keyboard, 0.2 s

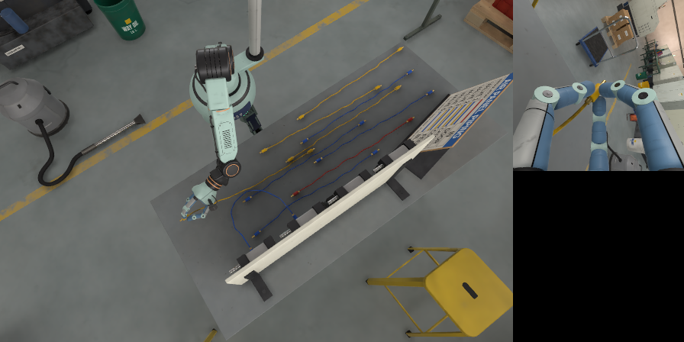R -354 1090 255, -67 36 -65, -73 -47 50, 9, tips 0 -14 145, 8 5 144, -12 8 146. Base. Camera 2083, -8 93 36, 100 8 0

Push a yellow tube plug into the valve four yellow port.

> a12 r44 w2 k5 q2 j5 x9 thumb 0 3 -1 index -2 -1 -2 middle 3 -1 -1
